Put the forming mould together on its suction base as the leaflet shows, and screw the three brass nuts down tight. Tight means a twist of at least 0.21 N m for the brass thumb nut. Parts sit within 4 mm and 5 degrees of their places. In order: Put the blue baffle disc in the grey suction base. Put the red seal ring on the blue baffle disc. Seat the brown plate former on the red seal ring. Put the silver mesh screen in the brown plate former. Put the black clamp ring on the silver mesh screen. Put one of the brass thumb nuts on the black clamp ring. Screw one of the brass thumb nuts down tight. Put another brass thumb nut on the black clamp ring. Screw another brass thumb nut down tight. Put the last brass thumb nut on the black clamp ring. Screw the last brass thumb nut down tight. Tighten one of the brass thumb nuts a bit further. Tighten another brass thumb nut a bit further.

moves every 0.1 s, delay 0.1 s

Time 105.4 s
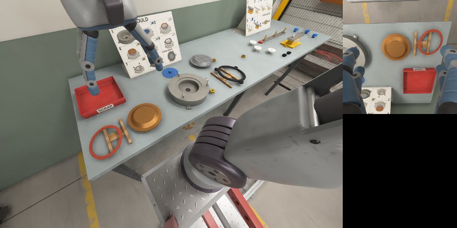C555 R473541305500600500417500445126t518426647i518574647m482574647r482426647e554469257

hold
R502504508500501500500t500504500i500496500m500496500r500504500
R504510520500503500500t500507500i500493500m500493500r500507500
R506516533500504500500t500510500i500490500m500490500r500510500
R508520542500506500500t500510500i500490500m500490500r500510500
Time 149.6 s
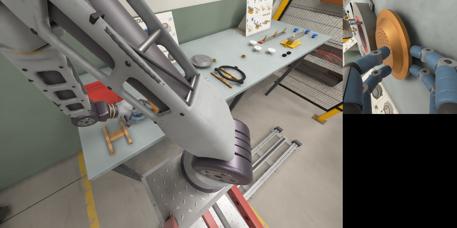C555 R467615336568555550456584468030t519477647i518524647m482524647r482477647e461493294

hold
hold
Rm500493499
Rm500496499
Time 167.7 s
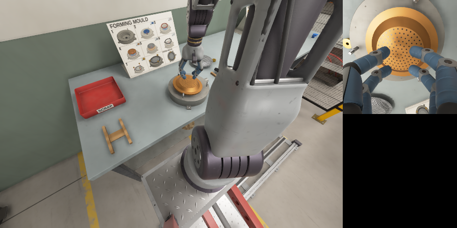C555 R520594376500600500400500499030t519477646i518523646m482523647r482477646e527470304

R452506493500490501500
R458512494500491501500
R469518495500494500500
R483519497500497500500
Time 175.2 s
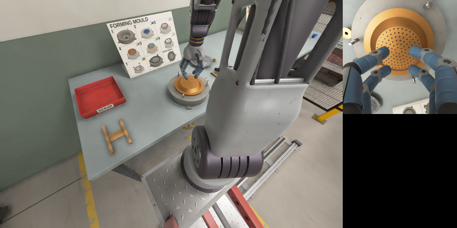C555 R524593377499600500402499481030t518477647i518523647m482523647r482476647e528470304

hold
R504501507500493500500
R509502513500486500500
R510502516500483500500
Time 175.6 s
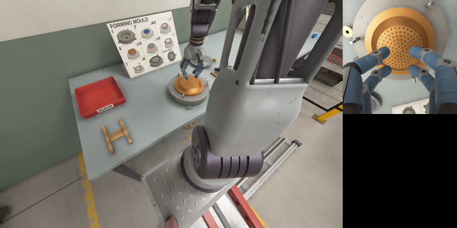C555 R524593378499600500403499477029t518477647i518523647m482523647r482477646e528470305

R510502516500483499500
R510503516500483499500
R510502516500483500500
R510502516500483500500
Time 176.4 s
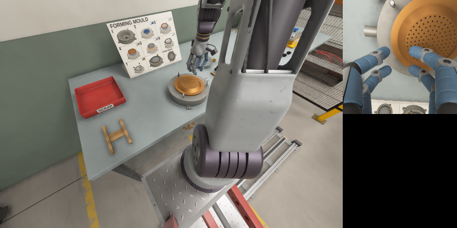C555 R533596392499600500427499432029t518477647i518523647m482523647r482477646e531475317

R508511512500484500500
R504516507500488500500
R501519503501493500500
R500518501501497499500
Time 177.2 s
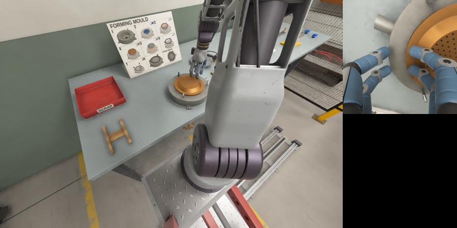C555 R536607397500600500447500415029t518477647i518523647m482523647r482477646e533480327

R500502500
hold
Rm500501500
R499501499
R498501498
R498501497i500501500
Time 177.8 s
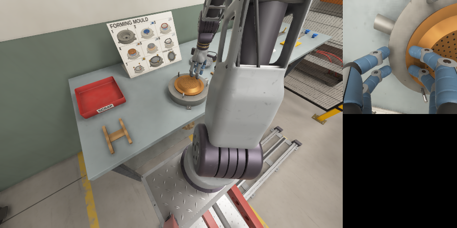C555 R536607397499600500447500415029t518477647i518522647m482522646r482477646e533480327

R498501496
R497501496m500502501
R497501496
R497501496i500504501m500504501
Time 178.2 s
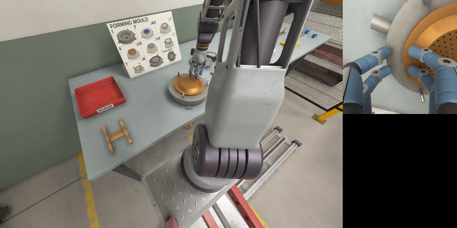C555 R535607396500600500447500415027t518477647i518521646m482521646r482477646e532480326

R497501496m500505502
Ri500506501m500506502
R499502497i500507502m500507502
Ri500508502m500508502
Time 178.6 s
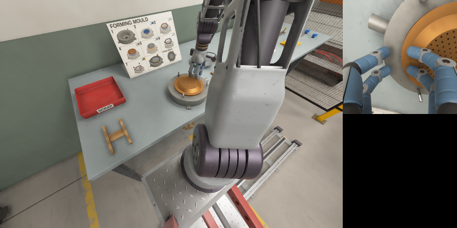C555 R535607395500600500447500415026t518477647i518519645m482519646r482477646e532479325

Ri500509502m500509502
R499500498m500510502
R499490498i500510503
R498479496i500510503m500511503
R493471489i500504501m500504501
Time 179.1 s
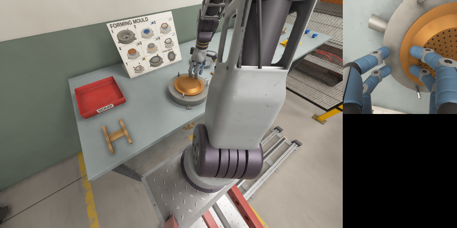C555 R534604394500600500447500415033t518477647i518526647m482526647r482477646e532479324

R488469480i500497499m500497499
R482479471i500495498m500494498
R478492466i500495499
R481499471
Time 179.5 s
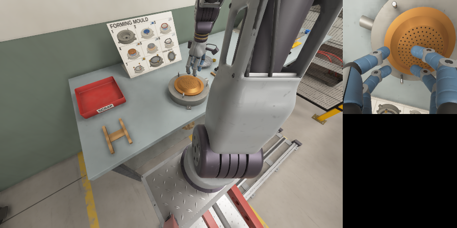C555 R528594384500600500447500415032t518477647i518525647m482525647r482477646e530472311

R487500480
R494500490
hold
R500500500
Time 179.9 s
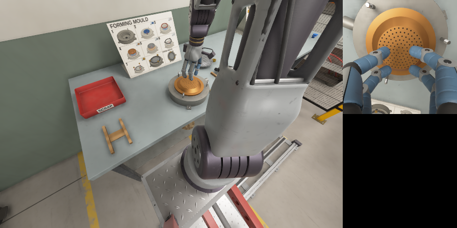C555 R524593377500600500447500415030t518477647i518523647m482524646r482477646e528470304

hold
R500500500500501500500
R499500498500508500500
R498500496500515500500
R497500495500519500500
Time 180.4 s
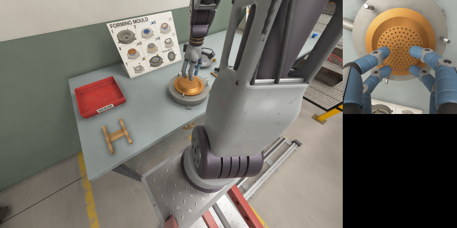C555 R524593376500600500443500418030t518477647i518523647m482524646r482477646e528470304

R498501494500519500500
R498501494500519500500
R498501495499519500500
R498500495499519501500
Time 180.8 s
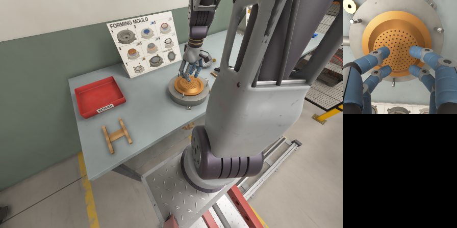C555 R523594374500600500422500438030t518477647i518523647m482524646r482477646e528469302

R497500495500519501500
R498500494500519500500
R498501494500519500500
R498501494500519500500
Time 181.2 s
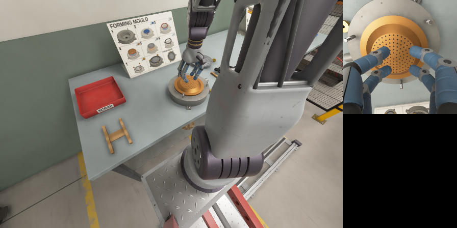C555 R522594372499600500407499463030t518477647i518523647m482524646r482477646e528469300

R497501495500519500500
R498501495500519500500
R498501495500519500500
R498500495500519500500
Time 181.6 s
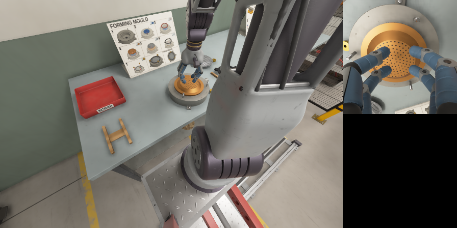C555 R521594369500600500400500491030t518477647i518523647m482524646r482477646e527468299

R498500495500519500500
R498501494499519500500
R497501494499519500500
R497501495500519500500
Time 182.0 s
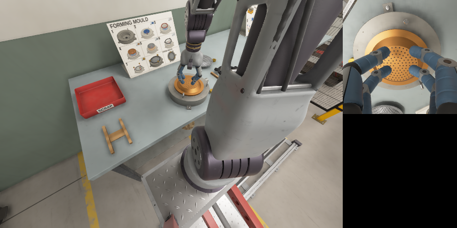C555 R520594367500600500402500520030t518477647i518523647m482524646r482477646e527468297

R498501495500519500500
R498501495500519500500
R498500494500519500500
R498501494500519501500
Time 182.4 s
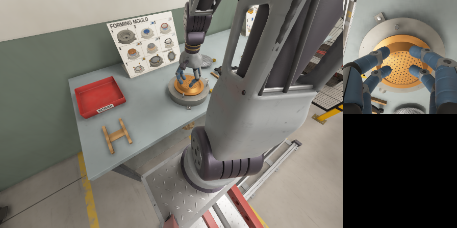C555 R519595365500600500412500547030t518477647i518523647m482524646r482477646e527468296

R498501495500519501500
R498501495500519500500
R498501495500519500500
R498501495500519500500
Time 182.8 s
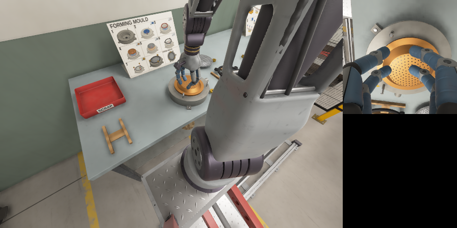C555 R518595362500600500429500571030t518477647i518523647m482524646r482477646e527467294

R498501495500519500500
R497501494499518500500
R497501494499518500500
R498502495500519500500
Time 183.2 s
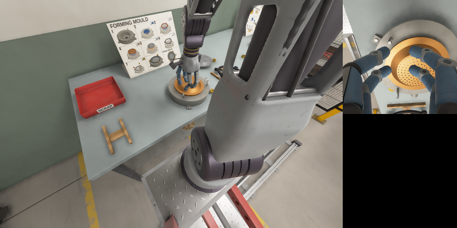C555 R517596360500600500452500588030t518477647i518523647m482524646r482477646e527467292

R498502495500519500500
R498501495500519500500
R498501495500519500500
R498502495500519500500
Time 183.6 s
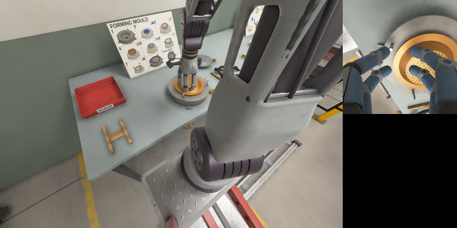C555 R516596358500600500479500598030t518477647i518523647m482524646r482477646e527467291

R498503495500519500500
R498503495500519500500
R498504496500519500500
R499505497500519500500
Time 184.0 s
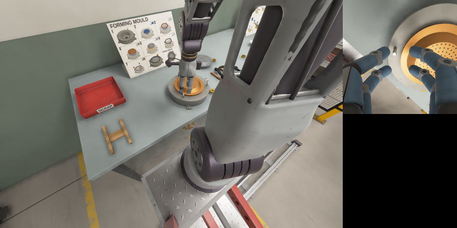C555 R515597355500600500508500600030t518477647i518523647m482524646r482477646e527466290

R500506499500518501500
R500510500500514501500
R500514500500509500500
R500515500
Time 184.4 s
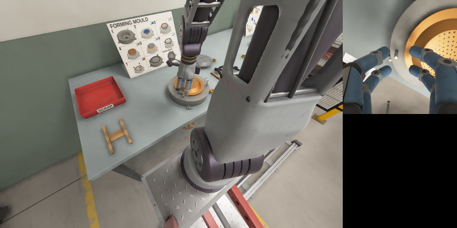C555 R515600355499600500534500594030t518477647i518523647m482524646r482477646e526467292

R500514500
R500510500
R500506500
R500503500
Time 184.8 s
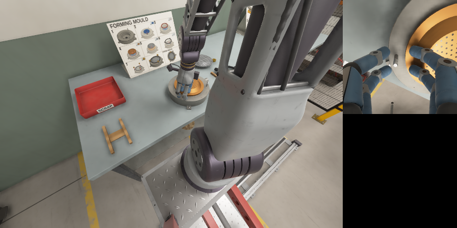C555 R515606355500600500537500593030t518477647i518523647m482524646r482477646e525468298

hold
R500503499
hold
R500503501
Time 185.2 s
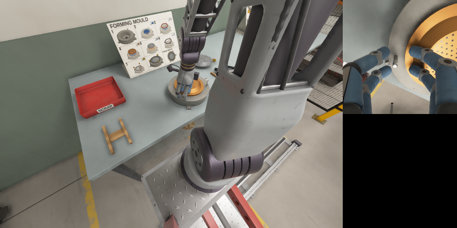C555 R515607355499600501537500593029t518477647i518522646m482523646r482477646e525468298

R501503502i500501501
R501503503m500500501
R501503504i500503502
R501502504i500504502
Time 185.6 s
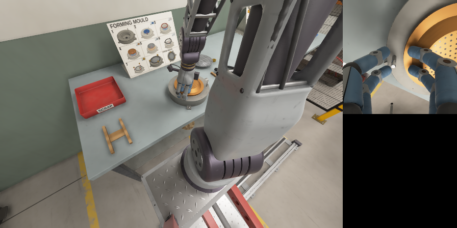C555 R515607356499600501537500593027t518477647i518520645m482522646r482477646e525468299

R501502504i500506503
R502502504i500508503m500505502
R502502504i500509503m500507502
Ri500510503m500508502
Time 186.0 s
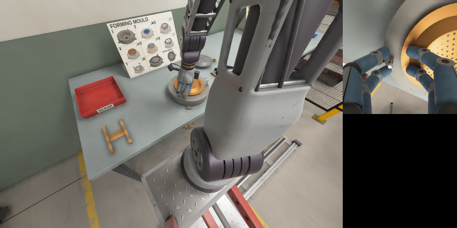C555 R516607357499600500537500593025t518477647i518518645m482518646r482477646e525469300

R501503503i500511503m500509502
Ri500512503m500510502
Ri500513503m500511502
R500500502i500514503m500512502
R501490502i500515503m500513503
R501480503i500515503m500512503
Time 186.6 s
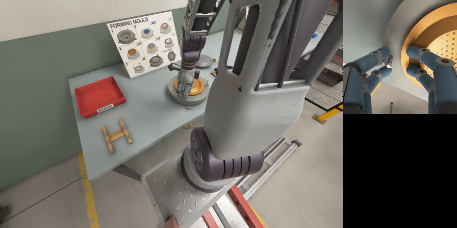C555 R516607357500600500537500593026t518477647i518519646m482520646r482477646e525469300

R501479503500497500500i500510501m500506501
R500483502500492500500i500496499m500496499
R500488503499487500500i500491498m500493498
R501491504499484500500
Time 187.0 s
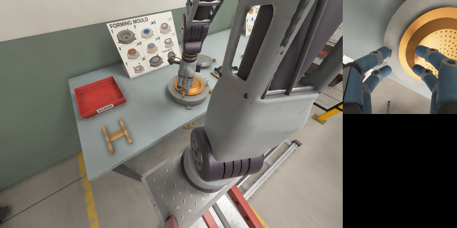C555 R516599358499600500531500595039t518477647i518532648m482530648r482477646e526467293

R501494506500482500500m500496499
R501494506500482500500
R501496507500482500500i500499500
R501497507500482500500
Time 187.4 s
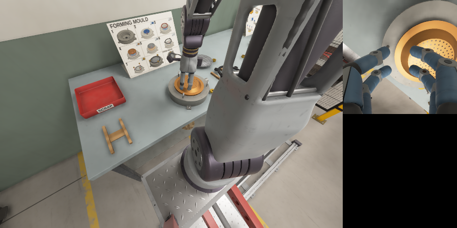C555 R516595360499600500506501600031t518477647i518524647m482524647r482477646e527467293

R500498508500482500500
R500498508501482500500
R501499508501482500500
R501499508500482500500
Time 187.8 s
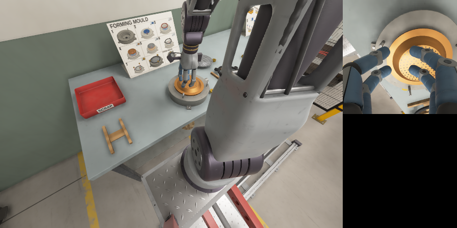C555 R517594364499600500479500598030t518477647i518523647m482523646r482477646e527467294

R501500509500482500500
R501500509500482500500
R501500508500482499500
R501500508500482499500
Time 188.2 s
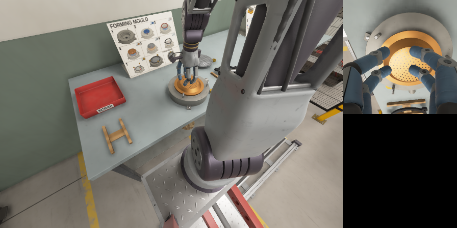C555 R517594367499600500453500588030t518477647i518523647m482523646r482477646e526468297

R501501508500482500500
R501501509500482500500
R501500509500482500500
R501501508500482500500
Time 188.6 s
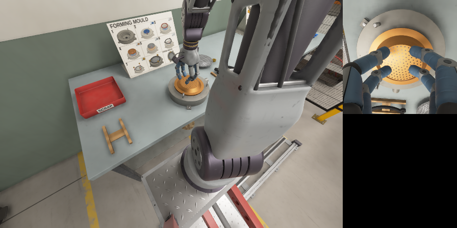C555 R517594371500600499430500572030t518477647i518523647m482523646r482477646e526469301

R501501508501482500500
R501500508501482500500
R501500508500482500500
R501501508500484500500
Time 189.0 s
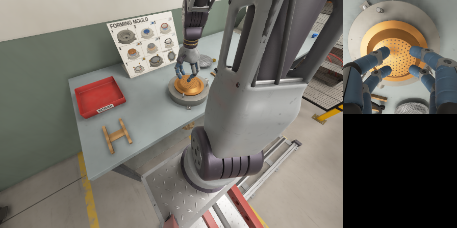C555 R518594375500600500413500550030t518477647i518523647m482523646r482477646e526470303

R500501505500490500500
hold
hold
hold
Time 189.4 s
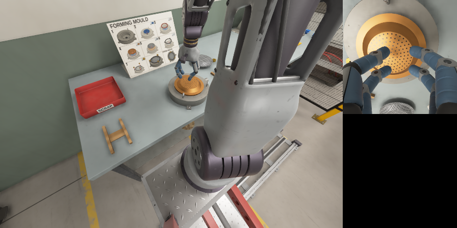C555 R518595377500600500407500536030t518477647i518523647m482523646r482477646e526470305

R494501500500496495500t500497500i500503500m500503500r500497500
R487502500500492489500t500493500i500506500m500507500r500493500
R484503499499490487500i500506500
R485503499499490487500
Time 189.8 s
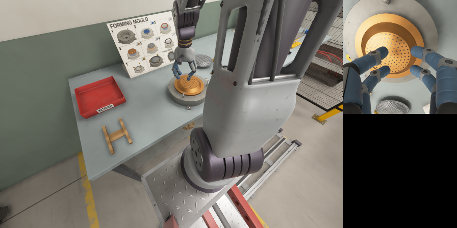C555 R515595377510599500405510528038t518473647i518527647m482527647r482473646e524471306

R486504500499490486500
R486505500498491486500
R486507500497491487500
R487508500497491487500
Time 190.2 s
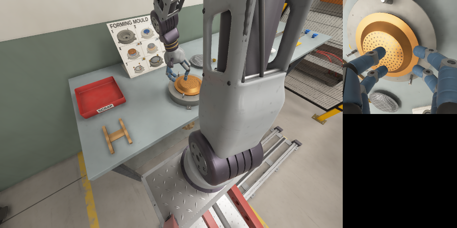C555 R509597377530595500406530514043t518470647i518530647m482530647r482470646e516473310

R489510500497491487500
R491512500496492487500
R495513499497494491500
R498513500499496495500
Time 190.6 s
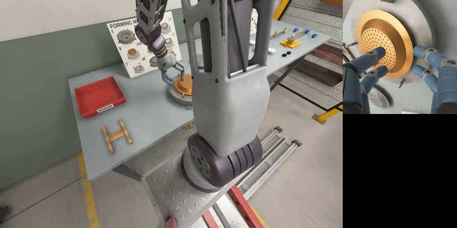C555 R505602377548588501412548500043t518470647i518530647m482530647r482470646e507477316

R500511500
R500509500
R501504499
hold
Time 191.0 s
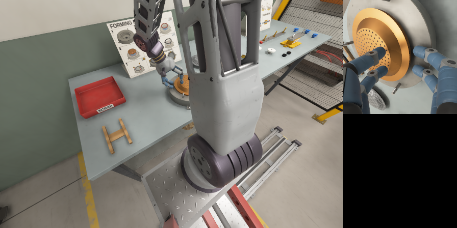C555 R505606376550587502413550498043t518470647i518530647m482530647r482470646e504480320

R500500500
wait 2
R503501500499500501500
R505502500499500502500
R507502500500500502500
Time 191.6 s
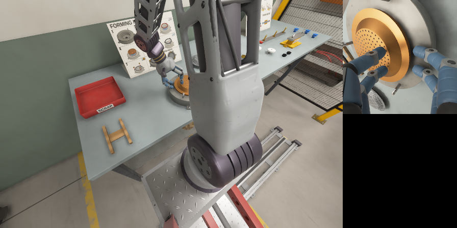C555 R506606376549587501413549497043t518470647i518529647m482530647r482470646e504480320

R507501500500500502500i500501500
R507501500
R507501500i500502500
R506501500500500499500
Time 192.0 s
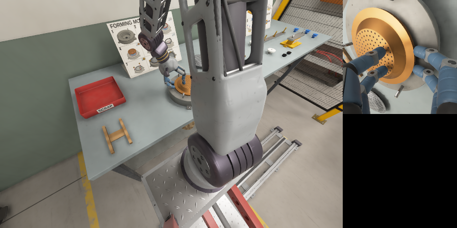C555 R508606377546589501411546497044t518470647i518530646m482531646r482470646e506479320

R505502500500501497500i500499500
R502502500500501492500i500497500m500496501
R501501500500500487500i500496500m500494501
R500501500500500484500i500495500
